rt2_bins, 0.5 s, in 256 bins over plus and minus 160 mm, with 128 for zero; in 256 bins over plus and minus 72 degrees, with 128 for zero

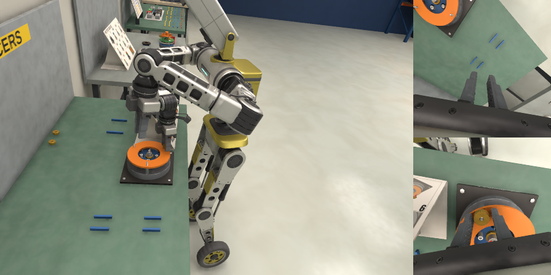R 295 127 95, 0 0 -100, -12 99 0, 35. L 431 384 353, 12 3 -99, -24 97 0, 20. Base. Camera 511 1076 824, -32 -76 -56, -94 31 12

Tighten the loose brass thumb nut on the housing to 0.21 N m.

0 128 128 128 128 128 231 174 128 128 128 128 128 128 208 128 128 128
